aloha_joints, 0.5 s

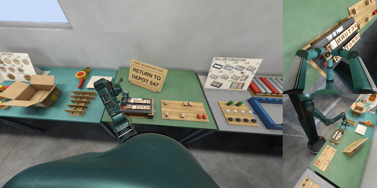R joints -48 32 94 -27 -102 164, 456 247 948, 11 -54 -84, -76 -59 28, 24, tips 0 -24 152, 11 6 148, -21 12 152. Torso joints 668. Base. Camera 100 22 1554, 57 16 -81, 27 -96 0
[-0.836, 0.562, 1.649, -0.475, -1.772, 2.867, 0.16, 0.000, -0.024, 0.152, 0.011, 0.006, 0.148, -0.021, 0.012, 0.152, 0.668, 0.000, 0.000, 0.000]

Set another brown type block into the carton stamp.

[-0.837, 0.555, 1.643, -0.471, -1.757, 2.867, 0.06, 0.000, -0.017, 0.149, 0.012, 0.006, 0.148, -0.011, 0.006, 0.148, 0.668, 0.000, 0.000, 0.000]
